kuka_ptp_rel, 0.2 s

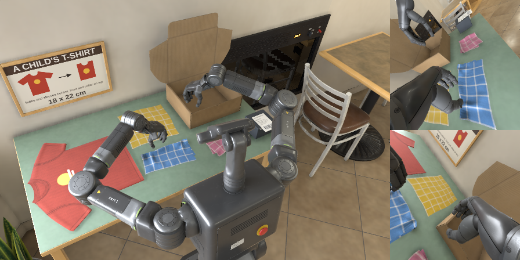R joints 110 43 -83 90 84 -71 24, 599 -171 203, 0 0 -100, 91 41 0, 39, tips 15 20 124, 21 74 125, 4 74 125, -13 74 122, -28 76 109. L joints 93 36 -74 96 95 -67 -14, 516 51 116, 0 0 -100, -30 95 0, 39, tips 15 -20 124, 21 -74 126, 4 -74 126, -12 -75 122, -28 -76 109. Torso joints 192. Base. Camera -365 417 1157, 60 -38 -71, -50 -87 4

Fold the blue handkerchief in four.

R: GRIP(39.5)
L: PTP_REL {A1 -0.90, A2 -2.12, A3 0.12, A4 -1.56, A5 1.26, A6 -0.46, A7 -4.14}
